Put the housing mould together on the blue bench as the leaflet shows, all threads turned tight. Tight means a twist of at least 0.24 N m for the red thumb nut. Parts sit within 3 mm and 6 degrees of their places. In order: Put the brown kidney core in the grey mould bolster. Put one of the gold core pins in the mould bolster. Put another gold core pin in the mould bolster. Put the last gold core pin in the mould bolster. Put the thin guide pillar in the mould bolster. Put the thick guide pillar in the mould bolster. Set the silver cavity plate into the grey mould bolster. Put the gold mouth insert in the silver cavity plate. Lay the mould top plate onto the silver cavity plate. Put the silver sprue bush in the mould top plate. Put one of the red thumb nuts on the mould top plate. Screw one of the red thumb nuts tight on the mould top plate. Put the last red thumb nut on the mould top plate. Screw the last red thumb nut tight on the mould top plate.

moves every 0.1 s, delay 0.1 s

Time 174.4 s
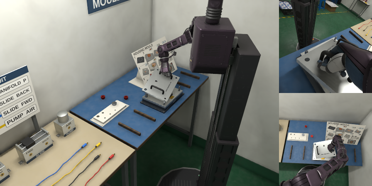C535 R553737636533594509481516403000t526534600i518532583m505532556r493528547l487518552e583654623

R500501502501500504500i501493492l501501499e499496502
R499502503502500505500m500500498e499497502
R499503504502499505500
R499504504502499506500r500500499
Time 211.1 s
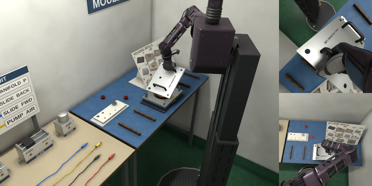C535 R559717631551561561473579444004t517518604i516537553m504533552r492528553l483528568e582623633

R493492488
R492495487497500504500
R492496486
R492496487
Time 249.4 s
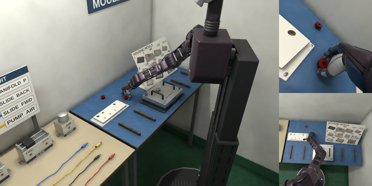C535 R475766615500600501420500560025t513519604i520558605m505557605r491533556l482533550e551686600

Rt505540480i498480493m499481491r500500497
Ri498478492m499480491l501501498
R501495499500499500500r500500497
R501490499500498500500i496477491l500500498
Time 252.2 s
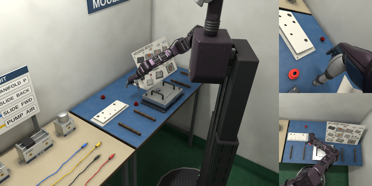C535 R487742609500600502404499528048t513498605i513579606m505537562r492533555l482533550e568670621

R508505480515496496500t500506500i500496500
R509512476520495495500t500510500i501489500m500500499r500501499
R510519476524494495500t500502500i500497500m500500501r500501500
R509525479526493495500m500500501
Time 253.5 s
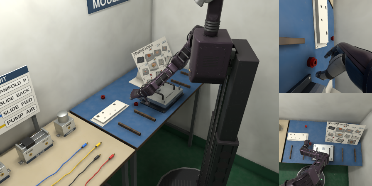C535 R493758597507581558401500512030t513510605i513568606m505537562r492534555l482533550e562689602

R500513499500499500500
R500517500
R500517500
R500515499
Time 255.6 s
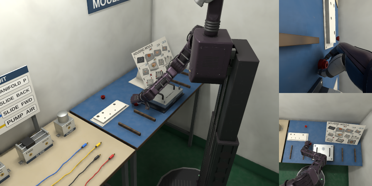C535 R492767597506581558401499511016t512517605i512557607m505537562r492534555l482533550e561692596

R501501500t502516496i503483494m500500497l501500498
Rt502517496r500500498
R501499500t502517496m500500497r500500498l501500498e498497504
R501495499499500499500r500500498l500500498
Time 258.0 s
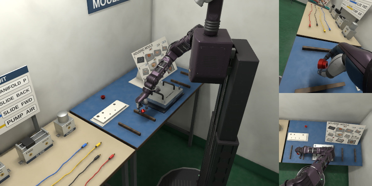C535 R504748551514594469409500458016t512518604i513555606m505538553r491536547l482535543e558673616

R501498491496497498500t502516496i501485495
R501499496t502512498i501490497
Rt502508499i501493499m500500501
Ri501493498r500500501
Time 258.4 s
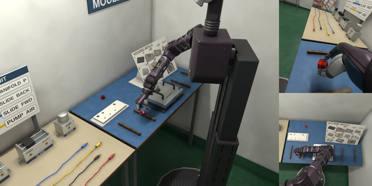C535 R504748549517593466410500456016t513518605i512556606m505538552r491536547l482535543e556672616

Rl500500501
Rt500508499m500499501 B501497503
B504488511
B508476523
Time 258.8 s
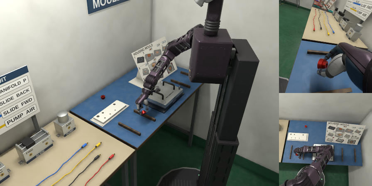C535 R504747549517593467411500455016t513517605i512556605m505537554r491536548l481535544e554672617

B513463534
B516454542
B518449547
B518449548
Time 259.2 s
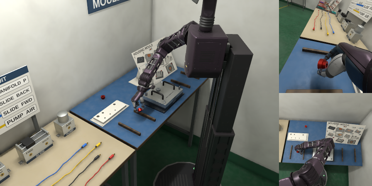C535 R496748558521593469417500445016t513517605i512556605m505537554r491536548l481535544e538672631

B518450546
R501500496500500500500 B516457540
B512466532
R501499498 B507479521
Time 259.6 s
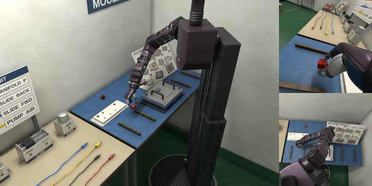C535 R486748565524592471424500436016t513517605i512556605m505537554r491536548l481535544e521672642

B503490509
hold
hold
hold
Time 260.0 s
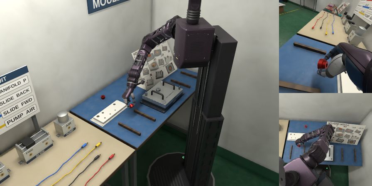C535 R486747565525593472425500434016t513517605i512556605m505537554r491536548l481535544e518672644

hold
hold
hold
hold
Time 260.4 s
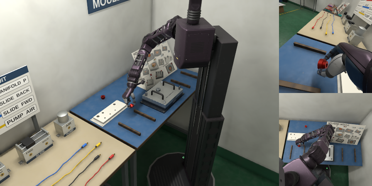C535 R485748566525593471425500434016t513517605i512556605m505537554r491536548l481535544e518672644

hold
R503501496499499499500
R505502492497497497500t500509498m500500501
R509504484494495494500
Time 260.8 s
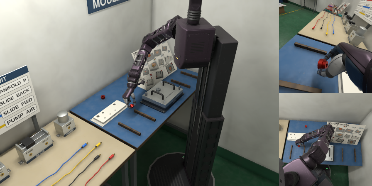C535 R487748564527592470426500433016t512517605i512556605m505537554r491536548l481535544e516672643

R510506479492494492500e471492482
R508509481494495492500e492508485
R506509485495495493500t501510498i502490498e512523489
R510508486494495493500t500508498i501492498m500501499
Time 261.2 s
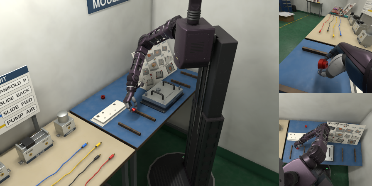C535 R490751557539585465431502427016t512518604i513556605m506537555r491536548l481535544e513675637

R509509486493495494500
R507516486493494493500
R506521487492494491500t501508499m500500501
R504518490493495493500t501509498i501491498
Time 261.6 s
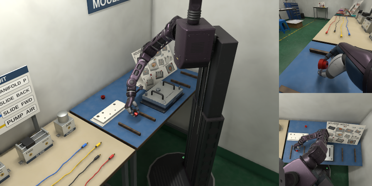C535 R493757552551576460437501422016t511518604i512556605m506538554r491536548l481535544e518685629

R503513494496497496500t502511498i502490498m500499500
R501506498499498498500t502513498i502489498m500500499r500500499l500500499
Rt502511498i502490497
R500500500t501508499i500492498
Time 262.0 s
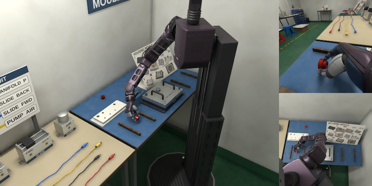C535 R494760550556572459440500420016t512518604i513556606m506537554r491536548l481535543e519689624

Rl501500500
Ri501492498m500500501r500500501l501500501
hold
hold
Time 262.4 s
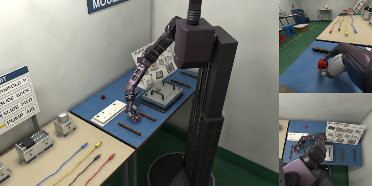C535 R494760550556572459440500420016t512518604i513556606m506537554r491536548l482535544e519689624

R501500500
hold
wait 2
R500501499
R500504499499500500500
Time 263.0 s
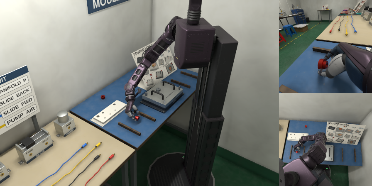C535 R494760550556572459440500420016t512518604i513556605m506537554r491536548l482535544e519689624

R500507499
R501508498
R500508498
R500507499
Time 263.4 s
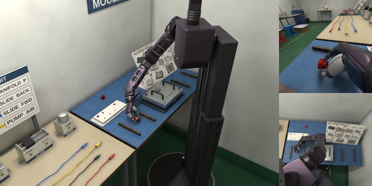C535 R494763550556572458440500420016t512518604i513556605m506537554r491536548l482535544e520691621

R500505499
R500503499t502509498
hold
hold
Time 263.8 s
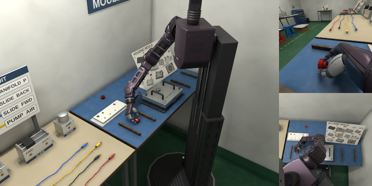C535 R494765550556572458440500420016t512518604i513556606m506537554r491536548l482535544e520691619

R501500500
hold
hold
hold
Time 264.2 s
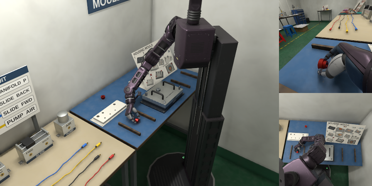C535 R494765550556572458440500420016t512518604i513556606m506537554r491536548l482535544e520691620

Rt500504499i500496499
Rt499500500i500499500
Rt500498500i500502500
Rt500496500i500504500
Rt501490500i501513500m500500502r500500501l500500501
Rt500492500i500511500m500499504
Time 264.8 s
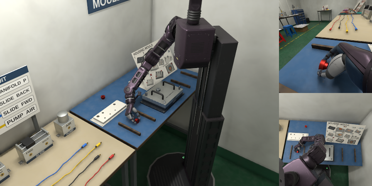C535 R494765550556572458440500420024t512513604i513562606m506537555r491536549l482535544e520691620

Rt500497500m500499506r500498503l501498503
Rr500498504l501498503
R500499499i500500499m500500504r500499502l500499502
R499498500i500499500r500500502l500500501
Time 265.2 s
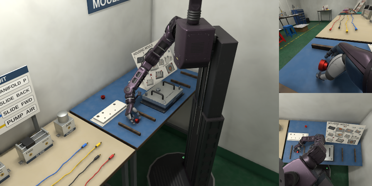C535 R494765550556572458440500420030t512510604i513569605m506536561r491534552l482533547e520691620

R496495502r500500502l500500501
R494491504
R492488506r500500502l500500501
R491485506l500500501
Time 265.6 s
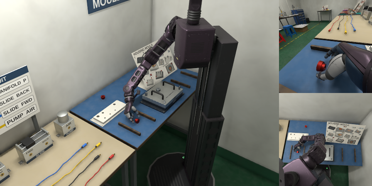C535 R492762552556572458440500420030t512510604i513568606m506536562r492534554l482533548e519690622

R490484507l500500502
R491485506
R493488505
R495491502
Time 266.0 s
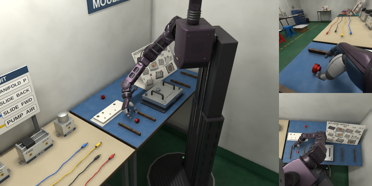C535 R488756555555572458440500420030t512510604i513568606m506536562r492534555l482533550e517686626

R497495501e496495503
hold
hold
hold
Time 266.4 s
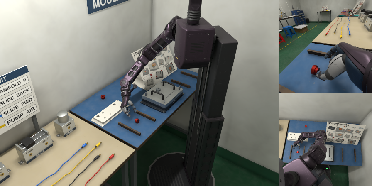C535 R487755555556572458440500420030t512510604i513568606m506536562r492534555l482533550e516685627

R501497499502500503500
R502494499505500506500
R503490498509500511500
R504488497511501514500
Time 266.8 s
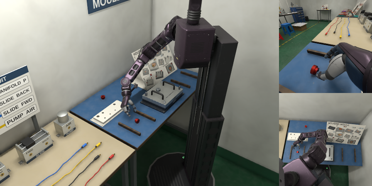C535 R487753555549579463440500420030t512510604i513568606m506536562r492534555l482533550e515682631

R505487496511501515500e480471515
R506489496509500512500
R506490496507500510500
R507492496507500510500
